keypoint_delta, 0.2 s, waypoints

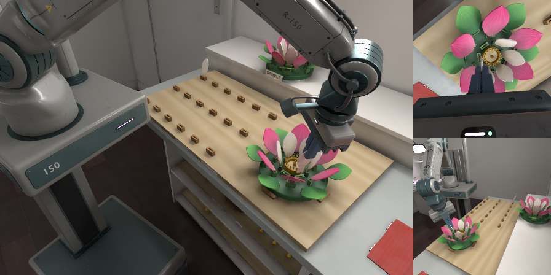R 218 409 444, -5 98 21, -17 -21 96, 1. Base. Camera 549, -1 63 77, 100 2 0

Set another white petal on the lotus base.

R500503500499499504501501495 B499500500
